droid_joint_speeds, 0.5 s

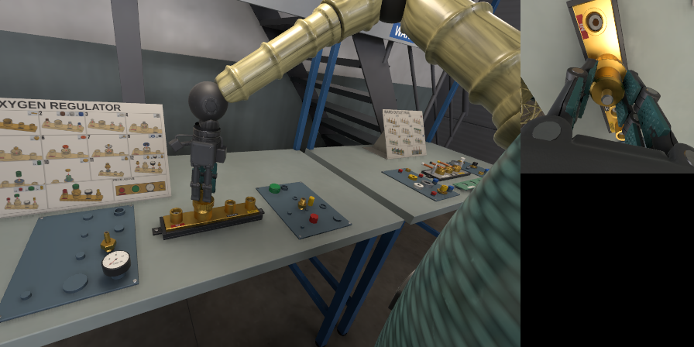R joints 123 18 47 109 -65 -53 22, 671 1 993, 0 1 -100, 75 -66 0, 36. Torso joints 699. Camera 181 255 1334, 66 -60 -45, -61 -78 14

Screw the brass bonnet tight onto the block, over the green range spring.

[0.22, -0.24, -0.30, 0.00, 0.37, 0.28, 1.87, 0.78, -0.003]
